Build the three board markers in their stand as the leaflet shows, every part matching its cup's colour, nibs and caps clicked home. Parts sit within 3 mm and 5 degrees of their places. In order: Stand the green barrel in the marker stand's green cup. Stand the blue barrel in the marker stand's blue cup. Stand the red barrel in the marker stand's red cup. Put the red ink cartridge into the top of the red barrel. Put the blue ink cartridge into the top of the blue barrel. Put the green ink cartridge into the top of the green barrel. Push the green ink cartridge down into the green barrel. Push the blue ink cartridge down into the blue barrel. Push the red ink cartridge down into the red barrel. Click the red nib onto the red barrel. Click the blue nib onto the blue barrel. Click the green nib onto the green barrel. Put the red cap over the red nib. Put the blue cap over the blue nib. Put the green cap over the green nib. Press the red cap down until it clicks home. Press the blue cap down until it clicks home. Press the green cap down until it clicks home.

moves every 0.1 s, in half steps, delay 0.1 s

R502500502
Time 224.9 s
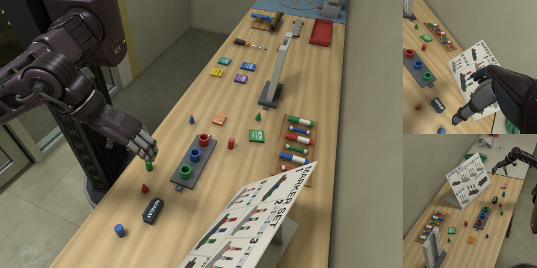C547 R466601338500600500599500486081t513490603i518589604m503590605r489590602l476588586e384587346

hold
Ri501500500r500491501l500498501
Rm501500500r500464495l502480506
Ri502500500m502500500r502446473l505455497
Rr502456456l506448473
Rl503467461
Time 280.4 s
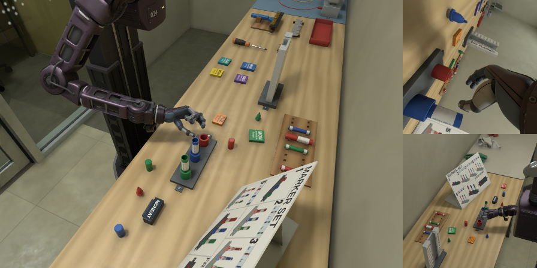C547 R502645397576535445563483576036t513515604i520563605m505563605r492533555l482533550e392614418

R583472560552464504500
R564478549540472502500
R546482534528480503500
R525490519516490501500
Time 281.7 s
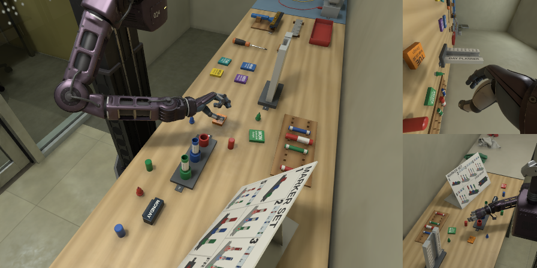C547 R525640411585551485540457581036t513515604i520563605m505563605r492533555l482533550e417610390

B547477570
B549477573
B547477572
B543479566
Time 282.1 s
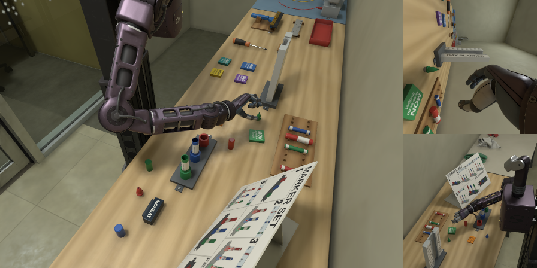C547 R555640414586551502524456587036t513515604i520563605m505563605r492533555l482533550e452610372

B538482558
B531485546
R498498504 B521489532
B509495515
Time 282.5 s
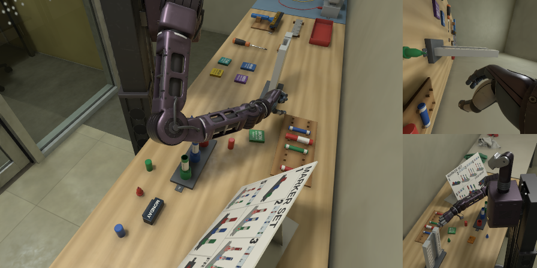C547 R578641422584551517509457590036t513515604i520563605m505563605r492533555l482533550e484610363

hold
B498502496
B494505488
B493507485
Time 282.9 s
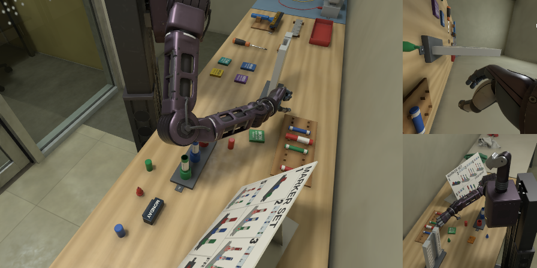C547 R580640424584551519506457590036t513515604i520563605m505563605r492533555l482533550e488610363

hold
hold
hold
hold
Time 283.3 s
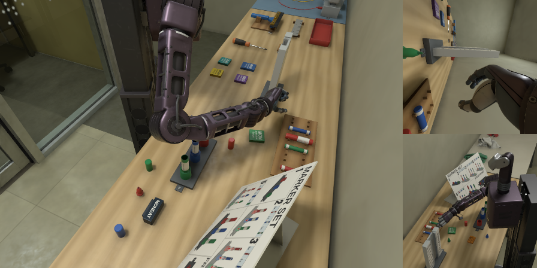C547 R577640423585551516509457590036t513515604i520563605m505563605r492533555l482533550e484610364

R502500502
hold
hold
hold
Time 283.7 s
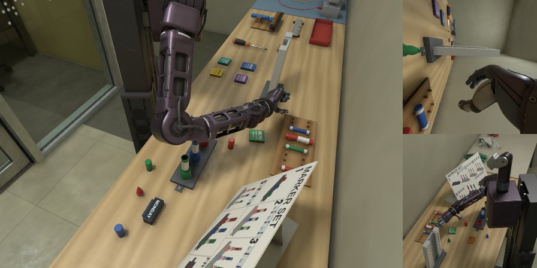C547 R578640423585551516509457590036t513515604i520563605m505563605r492533555l482533550e484610364

hold
hold
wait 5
B499501498
B497502495
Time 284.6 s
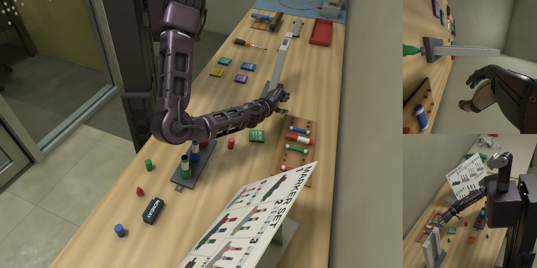C547 R578640423585551516509457590036t513515604i520563605m505563605r492533555l482533550e484610364

B495503493
B495502493
B501500501
R506506502502500506500
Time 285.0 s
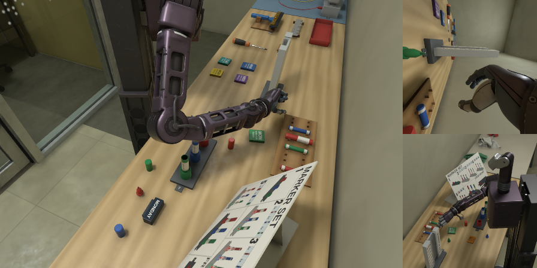C547 R576640422585551515510457590036t513515604i520563605m505563605r492533555l482533550e481610365

R518514501505498516500
R526524503509494530500
R528528507514492543500
R536534502516490553500
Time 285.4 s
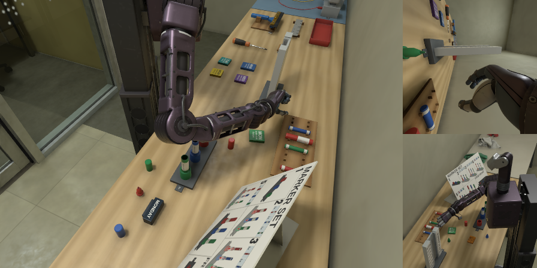C547 R579643423579558519512455588036t513515604i520563605m505563605r492533555l482533550e488607362

R542538496515490557500
R544534488511490560500
R541528482505490558500
R539520472498490556500
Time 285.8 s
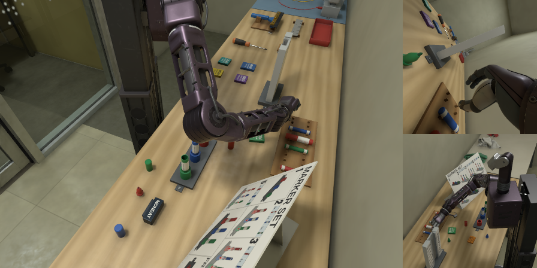C547 R586651423553580529524453585036t513515604i520563605m505563605r492533555l482533550e508599358

R537514468492490554500
R536506458484490555500
R536498452478492555500
R536490446472494553500
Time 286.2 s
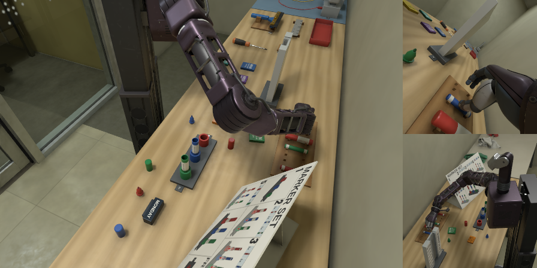C547 R592654416519594529533466588036t513515604i520563605m505563605r492533555l482533550e525590360

R532486447470496547500
R524486455474498537500
R513488469481500525500
R505492486489500513500
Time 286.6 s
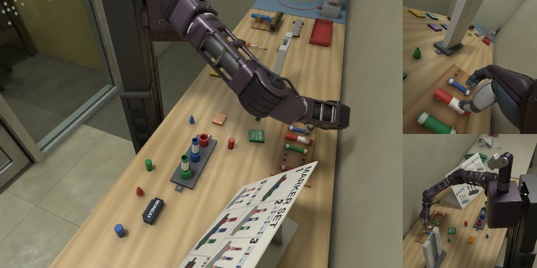C547 R597653405487598512537494593036t513515604i520563605m505563605r492533555l482533550e538583366

hold
hold
hold
hold
hold
